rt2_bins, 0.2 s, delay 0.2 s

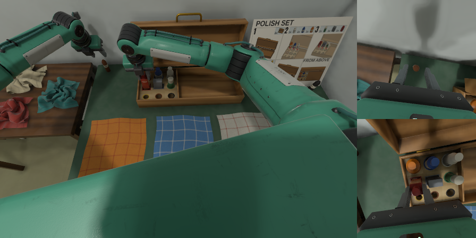R 629 7 888, 17 -4 -99, -21 -98 0, 30. L 825 197 894, 41 -9 -91, -20 -98 0, 45. Base. Head -15 62. Camera 119 -16 1408, 45 -12 -89, -26 -97 0

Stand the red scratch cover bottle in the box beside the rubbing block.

0 128 128 124 128 128 128 255 128 128 128 128 128 128 150 128 128 128 128 128
